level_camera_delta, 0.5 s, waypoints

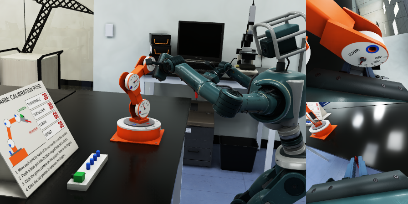R 266 417 2048, -75 58 -31, -38 0 92, 11. L 11 257 1664, -42 25 87, 31 -86 40, 28. Base. Camera 546, 1 24 97, 100 -4 0

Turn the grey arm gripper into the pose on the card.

R500500500499501500490 L498497538500477499472 B500500500
